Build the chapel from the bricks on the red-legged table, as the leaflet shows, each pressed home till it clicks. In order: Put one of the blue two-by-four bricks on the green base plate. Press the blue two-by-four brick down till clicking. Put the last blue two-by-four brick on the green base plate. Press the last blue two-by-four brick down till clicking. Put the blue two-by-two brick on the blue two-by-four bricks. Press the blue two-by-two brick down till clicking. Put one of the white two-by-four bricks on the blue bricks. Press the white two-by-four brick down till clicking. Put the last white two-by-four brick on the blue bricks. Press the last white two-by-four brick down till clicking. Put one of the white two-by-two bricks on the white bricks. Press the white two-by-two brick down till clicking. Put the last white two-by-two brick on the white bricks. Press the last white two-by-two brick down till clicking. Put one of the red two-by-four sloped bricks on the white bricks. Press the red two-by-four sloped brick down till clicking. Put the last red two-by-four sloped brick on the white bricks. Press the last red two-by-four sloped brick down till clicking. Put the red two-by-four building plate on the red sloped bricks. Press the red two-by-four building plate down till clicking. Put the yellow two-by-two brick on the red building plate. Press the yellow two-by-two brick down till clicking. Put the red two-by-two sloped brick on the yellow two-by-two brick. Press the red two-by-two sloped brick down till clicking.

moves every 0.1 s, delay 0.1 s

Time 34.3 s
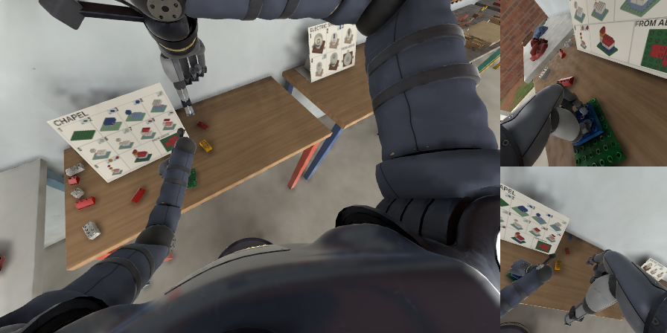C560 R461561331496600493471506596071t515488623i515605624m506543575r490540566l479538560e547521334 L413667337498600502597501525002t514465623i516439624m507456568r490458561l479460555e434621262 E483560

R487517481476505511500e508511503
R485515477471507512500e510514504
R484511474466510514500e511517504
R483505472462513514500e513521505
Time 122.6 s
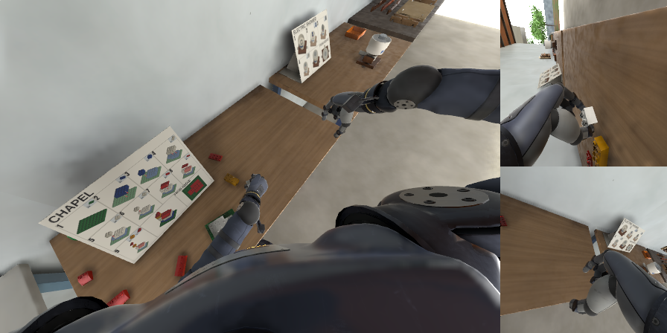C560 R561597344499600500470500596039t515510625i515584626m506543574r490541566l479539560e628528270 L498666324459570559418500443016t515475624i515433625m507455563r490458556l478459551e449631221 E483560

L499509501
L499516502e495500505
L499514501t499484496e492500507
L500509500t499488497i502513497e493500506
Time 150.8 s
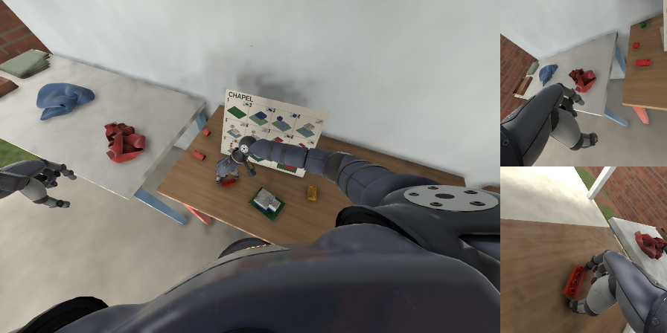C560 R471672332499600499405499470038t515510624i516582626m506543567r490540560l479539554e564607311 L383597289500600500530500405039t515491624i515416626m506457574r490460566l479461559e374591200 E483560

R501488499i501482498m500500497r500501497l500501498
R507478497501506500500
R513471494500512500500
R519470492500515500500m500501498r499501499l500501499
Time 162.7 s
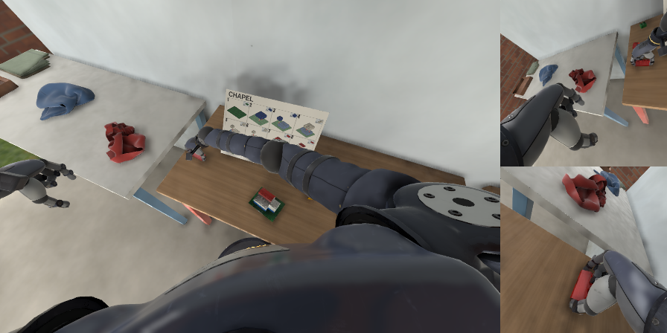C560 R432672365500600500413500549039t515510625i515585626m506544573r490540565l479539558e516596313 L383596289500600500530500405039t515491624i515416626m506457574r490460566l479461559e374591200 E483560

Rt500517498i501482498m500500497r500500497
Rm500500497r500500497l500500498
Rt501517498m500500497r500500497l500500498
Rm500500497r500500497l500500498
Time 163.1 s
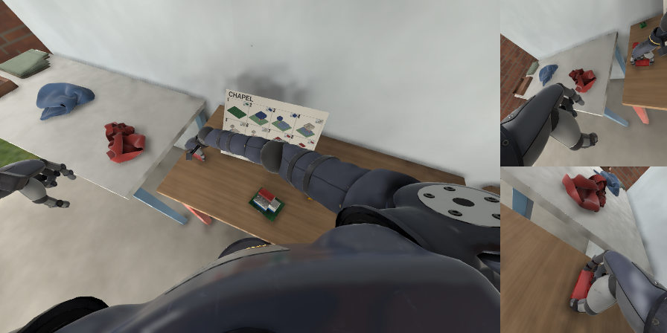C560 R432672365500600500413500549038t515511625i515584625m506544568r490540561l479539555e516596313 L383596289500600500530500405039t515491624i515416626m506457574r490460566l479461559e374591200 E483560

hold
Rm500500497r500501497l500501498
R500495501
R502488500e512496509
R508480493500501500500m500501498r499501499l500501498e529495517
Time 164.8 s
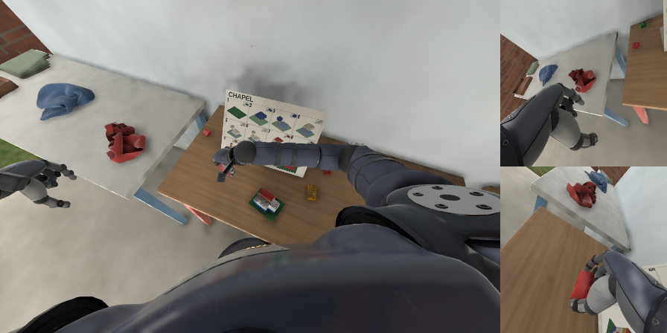C560 R473651333499600501419499559038t515511625i515584625m506545563r490543556l478541551e574601313 L383597289500600500530500405039t515491624i515416626m506457574r490460566l479461559e374591200 E483560

R540494469500503499500e538493484
R540497469500503500500e538491482
R541500469499502500500
R540504468499502499500
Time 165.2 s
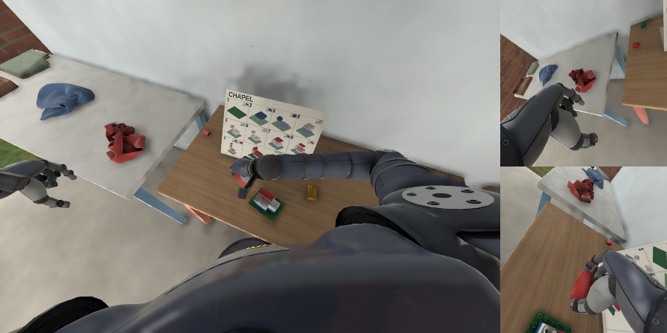C560 R490648319499600501422499563038t515511625i515584625m506545563r490543556l478541551e591598306 L383597289500600500530500405039t515491624i515416626m506457574r490460566l479461559e374591200 E483560

R537508468
R527512472500499500500
R516514480500498500500
R507511489
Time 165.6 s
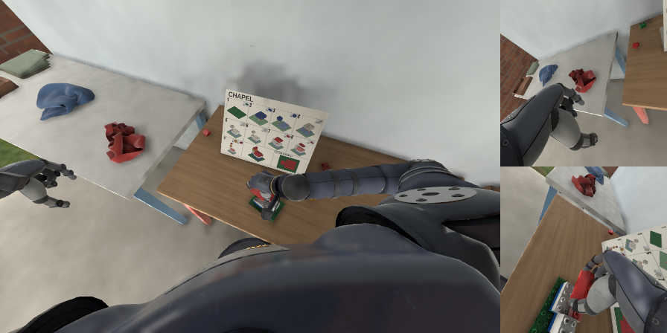C560 R506652305500600500423499563038t515511625i515584625m506545563r490543556l478541551e606593294 L383597289500600500530500405039t515491624i515416626m506457574r490460566l479461559e374591200 E483560

hold
R500501500
hold
hold
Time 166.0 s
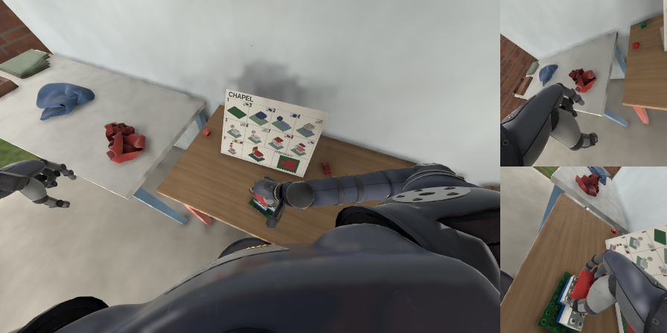C560 R508654303500600500422500563038t515511625i515584625m506545563r490543556l478541551e607594293 L383597289500600500530500405039t515491624i515416626m506457574r490460566l479461559e374591200 E483560

R500503499500499500500
R500509499500498499500
R500511499
R501511500
R502508500
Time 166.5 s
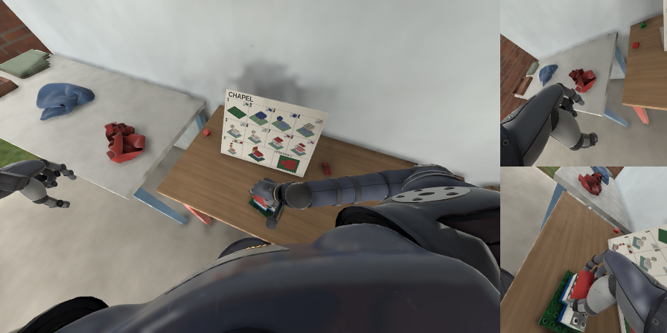C560 R508658303501600500421500561038t515511625i515584625m506545563r490543556l478541551e607595292 L383597289500600500530500405039t515491624i515416626m506457574r490460566l479461559e374591200 E483560

R501505500
R501504500
R500504500
hold
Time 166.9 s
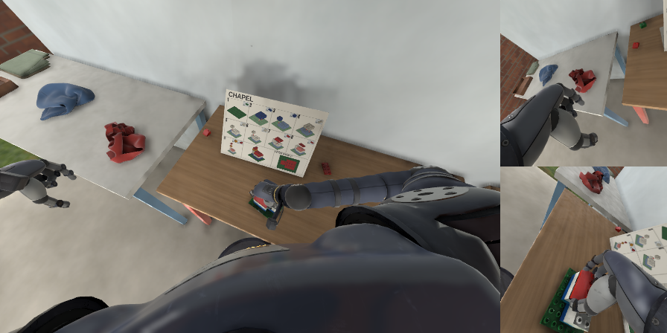C560 R508660303501600500421500561038t515511625i515584625m506545563r490543556l478541551e607595292 L383597289500600500530500405039t515491624i515416626m506457574r490460566l479461559e374591200 E483560

R500501500
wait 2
R500499500
R500498500
R500498500
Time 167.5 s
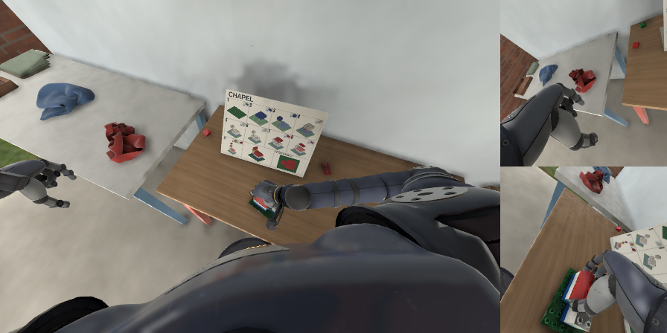C560 R508660303501600500421501561038t515511625i515584625m506545563r490543556l478541551e607595292 L383597289500600500530500405039t515491624i515416626m506457574r490460566l479461559e374591200 E483560

R500499501
R500501501
R501503500t500513499i501487500
Rt500504500i500496500
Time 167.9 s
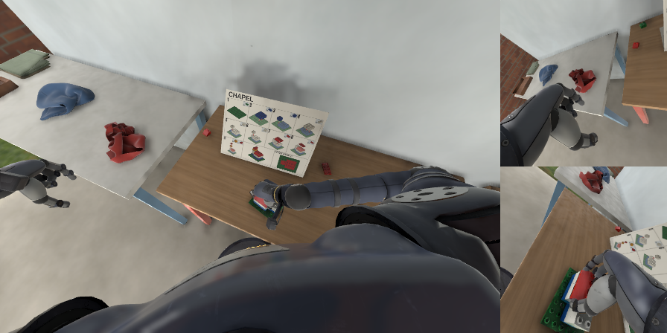C560 R508661303501600500421500561038t515511625i515584625m506545563r490543556l478541551e607595292 L383597289500600500530500405039t515491624i515416626m506457574r490460566l479461559e374591200 E483560

R500501500t500499500i500501500
R500501500t500498500i500502500
Rt500497500i500503500
hold
Rt500496500i500503500
Rt500497500
R500498500i500501500
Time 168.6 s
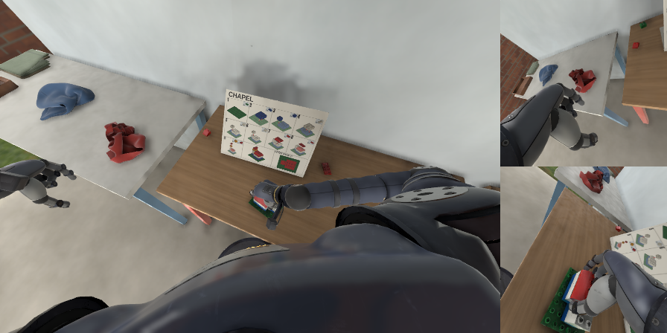C560 R508661303501600500421500561046t515506625i514589625m506545563r490543556l478541551e607595292 L383597289500600500530500405039t515491624i515416626m506457574r490460566l479461559e374591200 E483560

R500488500m500499503r500499502l500499501e502494505
R501479500t500503500i501497500m500499511r500497510l501498509e503490507
R503483503t500510500i501489500
R504492505500501500500t500510500i501489500
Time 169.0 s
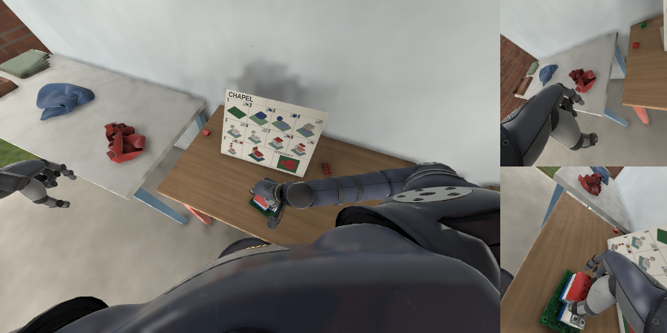C560 R509655303501600500421500561041t515508625i515585626m506543572r490540564l479539558e608592294 L383597289500600500530500405039t515491624i515416626m506457574r490460566l479461559e374591200 E483560

R503497504t500510500i500489500l500500502
Rt500509500i500488500
Rt500509500i500488500
Rt500509500i500489500
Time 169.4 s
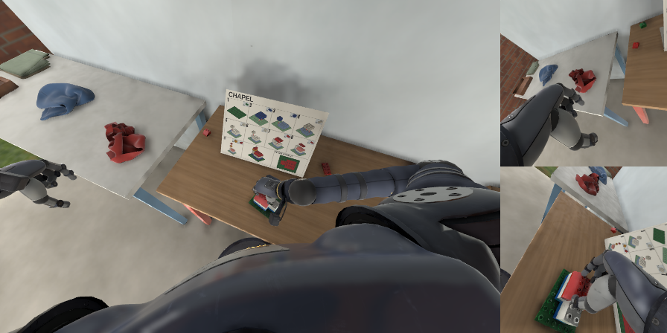C560 R510654304500600500422500562023t515519625i515572626m506544574r490540566l479539560e608591294 L383597289500600500530500405039t515491624i515416626m506457574r490460566l479461559e374591200 E483560

Rt500510500i500494500
Rt500503499i500496499
Rt500508498i501490498m500500498r500500498l500500498
Rt500502499i500497499m500500501r500500501l501500500
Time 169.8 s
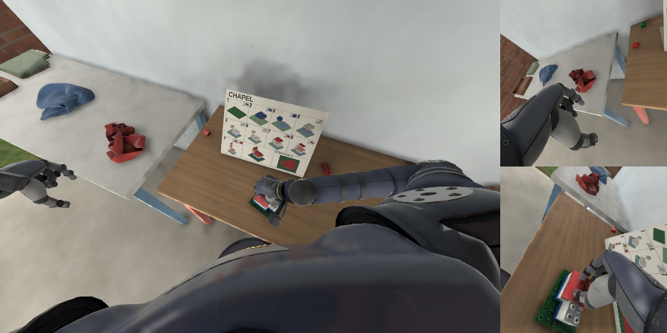C560 R510654304501600500422500562010t515528624i515563625m506544574r490540566l479539560e608591294 L383597289500600500530500405039t515491624i515416626m506457574r490460566l479461559e374591200 E483560

Rt501507499i501494499m500500499r500500499l500500499
R500501500t500499501i499505501m500500501r500500501l500500501
R500504500
R500507500
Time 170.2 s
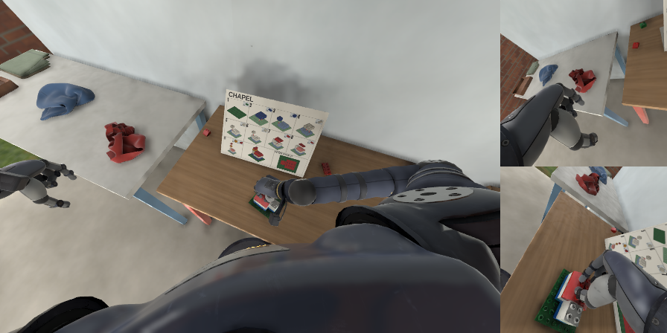C560 R510654304501600500422500562004t515532624i516560625m506544573r490540565l479539559e608591294 L383597289500600500530500405039t515491624i515416626m506457574r490460566l479461559e374591200 E483560

R500509499
R500510500
R501513500
R502516500i500503501
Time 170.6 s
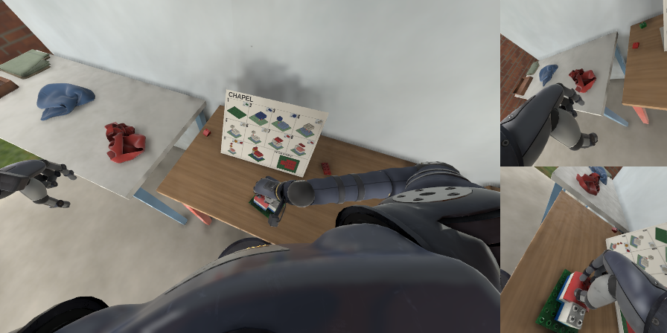C560 R509657305500600501421499562007t514530624i515561625m507544574r490540566l478539560e608592294 L383597290500600500530500405039t515491624i515416626m506457574r490460566l479461559e374591200 E483560

R502517500
R502519501
Rt503500501i499503501
R503519502499501500500t504500501
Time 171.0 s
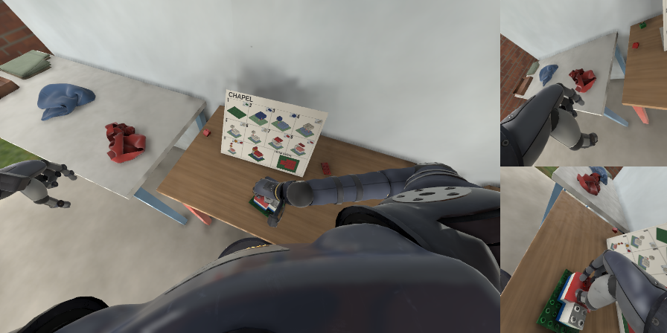C560 R509657305500600501421500562007t512530623i515562625m507544574r490540566l478539560e607593294 L383597290500600500530500405039t515491624i515416626m506457574r490460566l479461559e374591201 E483560

Rt505500502i499504501
hold
R503518502t506498502i499507501
R503510502t507497502
R503499503t508496501i499507500
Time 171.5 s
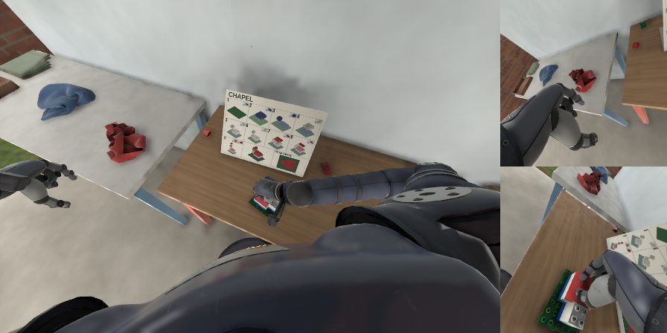C560 R509657305501600500422500562007t512532624i515563625m507544574r490540566l478539560e607593294 L383597290500600500530500405039t515491624i515416626m506457574r490460566l479461559e374591201 E483560

R502488502t508495501i499507501
R500476501t502495500
R500470499t497490500i500508500
R500472499t496487499i501510499
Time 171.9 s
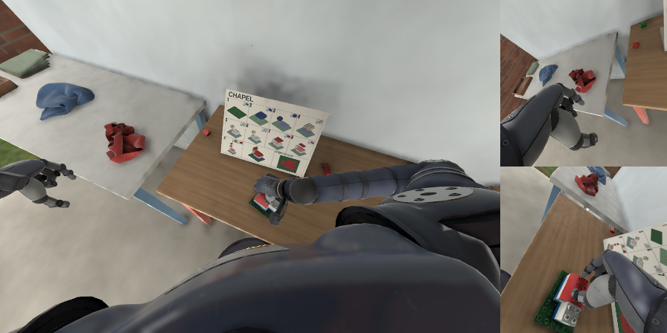C560 R510650304500600500422500562016t519526625i514570626m507544574r490540566l478539560e609591293 L383596289500600500530500405039t515491624i515416626m506457574r490460566l479461559e374591200 E483560

R499484500t496490499
R500495501
Ri500501500
hold
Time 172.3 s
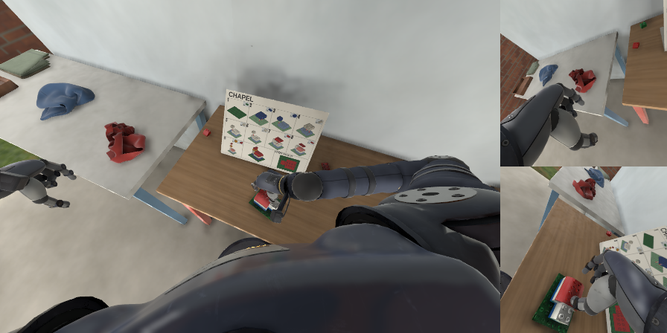C560 R510644304500600500422500562032t515515624i515580625m506544574r490540566l478539560e610588295 L383597289500600500530500405039t515491624i515416626m506457574r490460566l479461559e374591200 E483560

hold
Rt500497501i499504501
Rt500489501i499512501
Rt500480500i500520499
